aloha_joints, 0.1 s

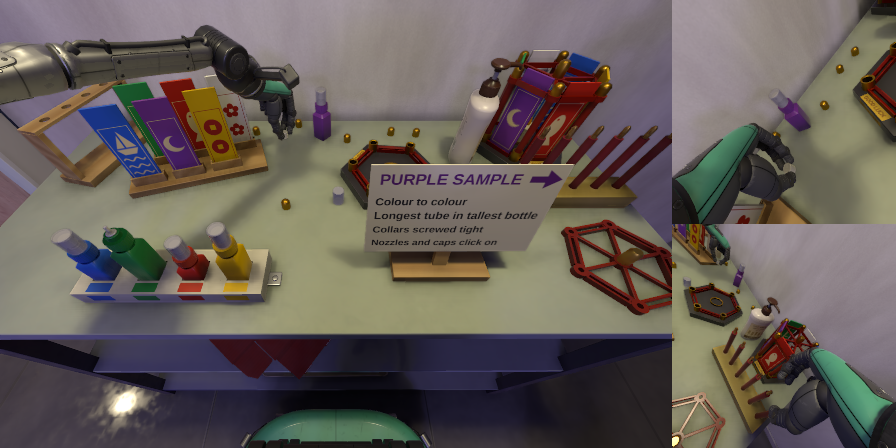R joints 79 65 -22 64 83 -98 -37, 539 -526 1050, -1 1 -100, 87 49 0, 38, tips 15 20 124, 23 73 125, 6 73 125, -10 40 66, -21 39 60. L joints 110 27 -112 64 93 -41 20, 717 119 866, 2 0 -100, -93 36 -2, 8, tips 16 -34 124, 24 -58 125, 7 -57 126, -10 -41 59, -22 -41 53. Torso joints 184. Base. Head 0 40. Camera 170 0 1221, 62 0 -79, 0 -100 0
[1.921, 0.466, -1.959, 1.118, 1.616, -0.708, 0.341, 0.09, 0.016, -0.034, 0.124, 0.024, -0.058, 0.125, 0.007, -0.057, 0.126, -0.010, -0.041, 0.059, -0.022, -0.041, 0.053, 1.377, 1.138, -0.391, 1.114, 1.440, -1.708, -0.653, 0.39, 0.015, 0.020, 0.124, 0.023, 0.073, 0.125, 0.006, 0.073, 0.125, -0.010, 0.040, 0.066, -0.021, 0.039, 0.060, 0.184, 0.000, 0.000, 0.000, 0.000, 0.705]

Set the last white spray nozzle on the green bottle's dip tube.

[1.962, 0.598, -1.914, 1.288, 1.699, -0.741, 0.141, 0.00, 0.016, -0.042, 0.122, 0.023, -0.054, 0.124, 0.006, -0.052, 0.124, -0.011, -0.042, 0.057, -0.022, -0.041, 0.051, 1.381, 1.137, -0.391, 1.114, 1.439, -1.710, -0.653, 0.40, 0.015, 0.020, 0.124, 0.023, 0.074, 0.125, 0.006, 0.073, 0.125, -0.010, 0.039, 0.066, -0.021, 0.039, 0.059, 0.183, 0.000, 0.000, 0.000, -0.001, 0.705]
